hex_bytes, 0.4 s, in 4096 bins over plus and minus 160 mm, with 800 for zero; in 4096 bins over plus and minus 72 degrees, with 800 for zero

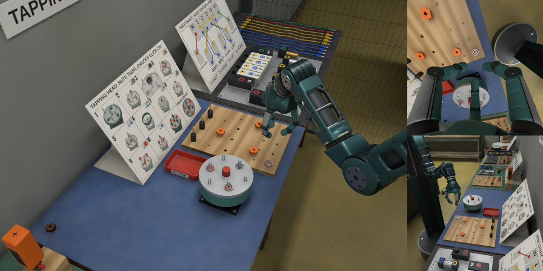R 206 696 780, 0 100 0, 22 0 -98, 34, tips 0 -26 153, 22 13 153, -22 13 153. Base. Camera 846, 0 68 73, 100 1 0

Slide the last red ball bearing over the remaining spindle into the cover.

8047FC801800800800C478008008008008008008008008007A47FC88E
